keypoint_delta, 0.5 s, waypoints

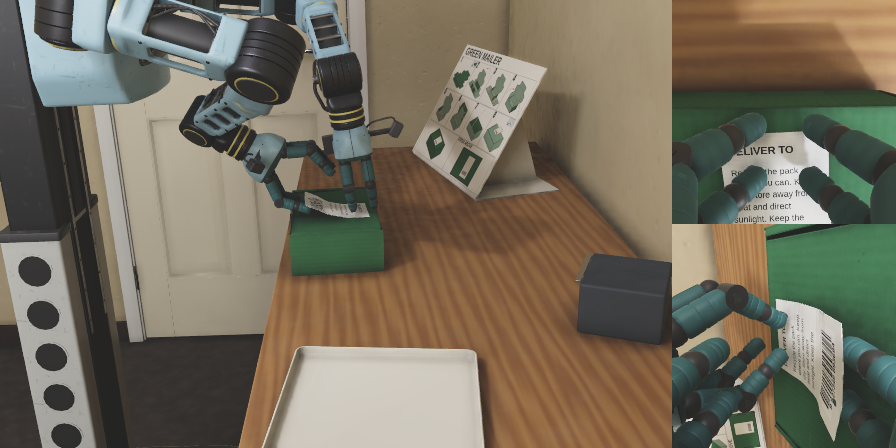R -54 406 1312, 83 56 0, -56 83 0, 61, tips 19 -39 131, 19 39 131, -19 39 132, -19 -38 131. L 26 434 1313, 14 99 0, 1 0 -100, 20, tips 18 18 132, 19 -18 131, -19 -18 131, -19 17 131. Base. Camera 534, -2 34 94, 100 5 0

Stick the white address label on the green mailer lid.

R500500500503497500498504500t500500500i500500500m500500499r500500500 L500510500500500496500500505t500500500i500500500m500500500r500500500
